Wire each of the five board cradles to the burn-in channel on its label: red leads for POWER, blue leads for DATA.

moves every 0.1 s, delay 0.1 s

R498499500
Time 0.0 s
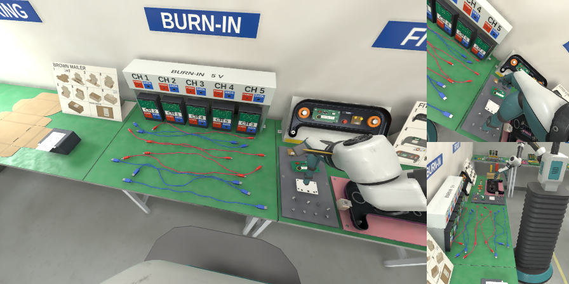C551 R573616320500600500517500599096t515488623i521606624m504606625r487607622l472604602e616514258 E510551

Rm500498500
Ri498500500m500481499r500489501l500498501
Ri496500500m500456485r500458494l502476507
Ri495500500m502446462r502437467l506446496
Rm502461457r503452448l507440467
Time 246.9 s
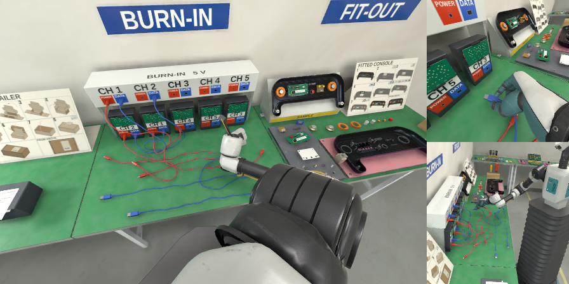C549 R530658396471576557589501545003t516533624i516558625m506545563r490543556l478542551e578615301 E451549

R531506535500524499500t502516494i503485494
R530507536500518500500t502517494i503484494
R527508534500511500500i502483494
R522507528
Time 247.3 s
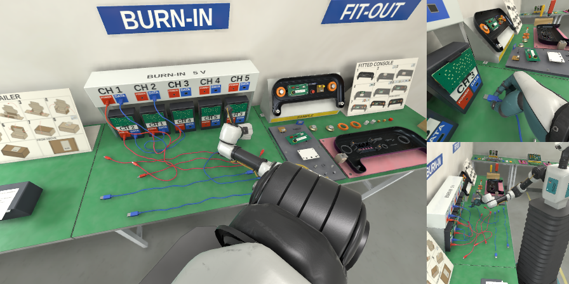C549 R543662410486577563598501521003t517534624i517558626m506545563r490543556l478542551e569617308 E451549

R515505521
R507501512
R502499504t502514495i502485494
Rt501509497i500490496
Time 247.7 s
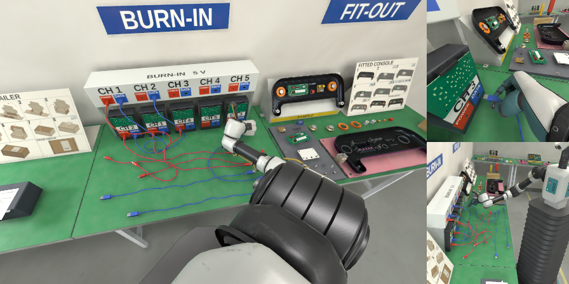C549 R547663416487577563598500520003t517534624i517558626m506545563r490543556l478542551e566616311 E451549

Rt501507498i500492497
Ri501493498
hold
hold
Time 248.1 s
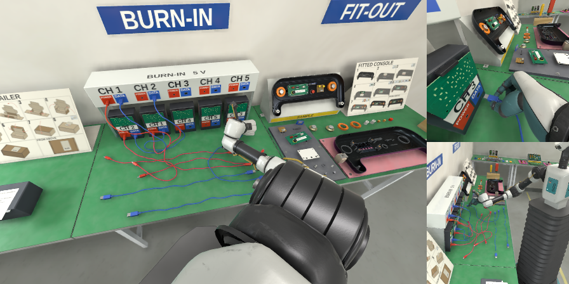C549 R547663416487577563598500520004t517533624i516559626m506545563r490543556l478542551e566616311 E451549

R498498500
hold
hold
hold
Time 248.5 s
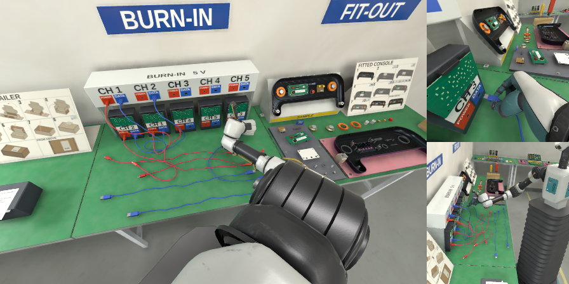C549 R547663417487577563598500520004t517533624i516559626m506545563r490543556l478542551e566616311 E451549

R499499502503501498500
R498501505506502496500
R497501507505502496500
R497499507
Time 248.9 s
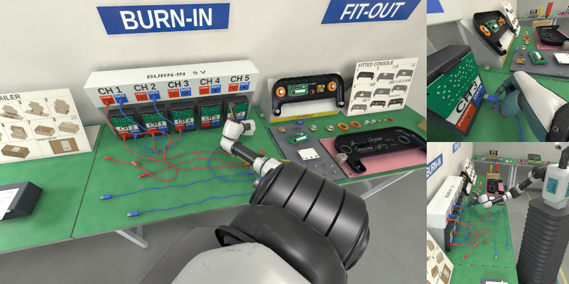C549 R546664419491574567598496518004t517533624i516559626m506545563r490543556l478542551e561619311 E451549

R498498507
R498498506
R497498506500502500500
R497498506500504500500
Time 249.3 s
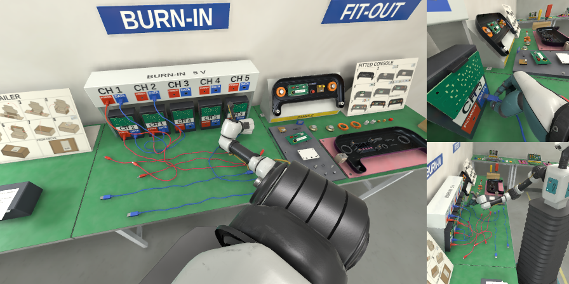C549 R546664421492574567598495517004t517533624i516559626m506545563r490543556l478542551e558619312 E451549

R497498504
Rt501509498i501490497
Rt502511497i502488496
Rt502512496i502486495
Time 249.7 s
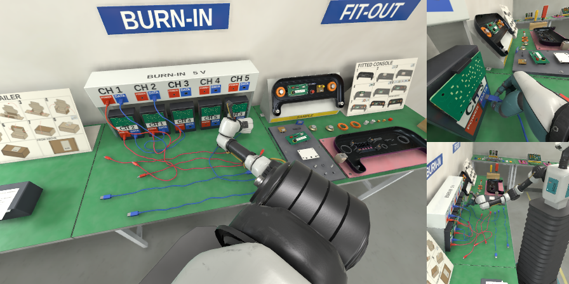C549 R546664422494574567599495514003t515534624i516559626m506545563r490543556l478542551e555620314 E451549

Rt503514495i503484494
R498498503501502500500t504521492i504477490
R497497505501504500500t504525490i505474488
R495497507500505500500t504525490i504473488
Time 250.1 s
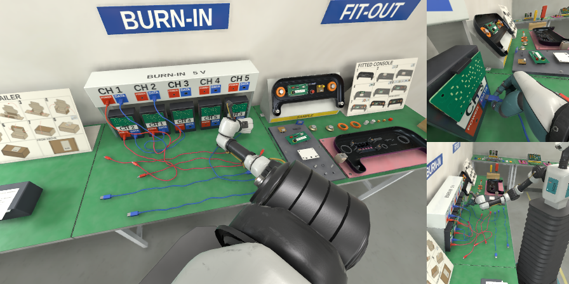C549 R545664423496574568599495512002t515535623i518558626m506545563r490543556l478542551e553620314 E451549

R494497508500504500500i503473487
R494498508t506524490
R494498509
R494498510
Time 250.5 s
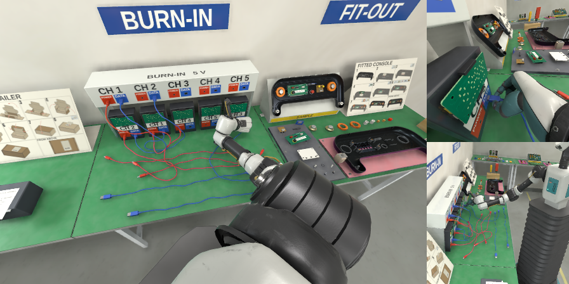C549 R545664425499574567600495507001t513536623i516560626m506545563r490543556l478542551e549620317 E451549

R494498511t508522491
R494498511t506522491i506471486
hold
hold
